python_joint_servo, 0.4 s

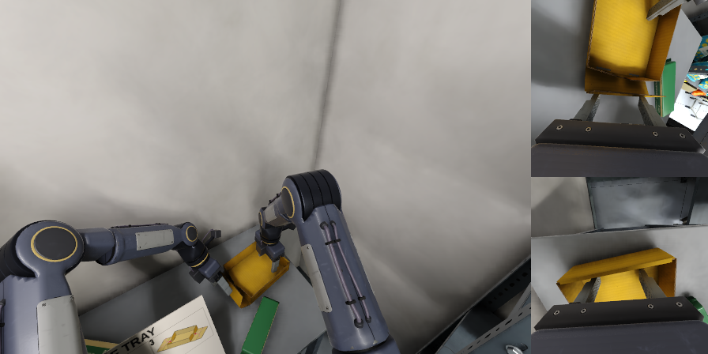R joints -14 63 -21 82 5 38 -110, 536 -155 14, -3 6 -100, -94 -35 0, 69. L joints 3 63 19 85 -17 50 -29, 463 18 52, -27 -36 -89, -74 -52 43, 70. Torso joints 462. Base. Camera 55 -21 794, 76 -20 -62, -25 -97 0
right.servo_j([-0.241, 1.105, -0.373, 1.440, 0.079, 0.671, -1.927])
right.gripper.move(0.069)
left.servo_j([0.059, 1.102, 0.335, 1.487, -0.303, 0.876, -0.507])
left.gripper.move(0.070)
torso.move(0.462)
base.move(0.000, 0.000, 0.000)

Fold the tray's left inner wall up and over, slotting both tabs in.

right.servo_j([-0.230, 1.123, -0.365, 1.434, 0.084, 0.670, -1.930])
right.gripper.move(0.070)
left.servo_j([-0.005, 1.197, 0.321, 1.268, -0.176, 1.098, -0.323])
